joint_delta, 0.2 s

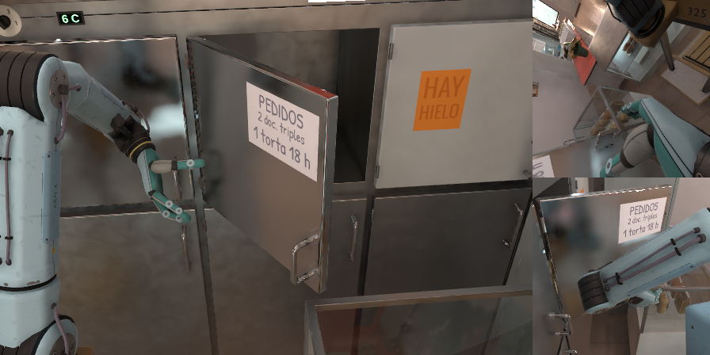R joints -69 18 10 113 -45 94 -95, 465 258 1291, 95 -29 -15, -31 -68 -67, 96, tips 15 -12 123, 21 106 124, 4 106 125, -13 107 122, -28 104 102. Torso joints 749. Camera 561 -665 1898, 6 84 -54, 100 -8 -2

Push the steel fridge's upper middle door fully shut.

R519480489483538465550500
